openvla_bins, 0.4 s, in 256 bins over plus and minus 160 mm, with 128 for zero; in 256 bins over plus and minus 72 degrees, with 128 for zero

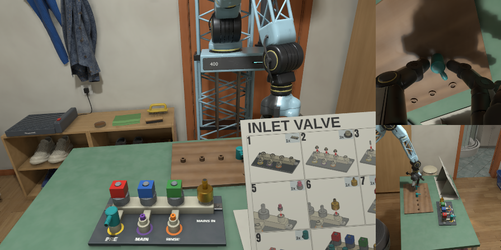R 293 67 804, 10 92 39, 88 10 -47, 30, tips 0 -28 176, 30 125 157, 0 26 178, -30 122 160. Base. Camera 458, -6 -91 -42

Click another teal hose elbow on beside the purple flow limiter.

128 128 128 128 128 128 13 128 136 126 128 127 129 128 117 125 128 127 129 128 128 128
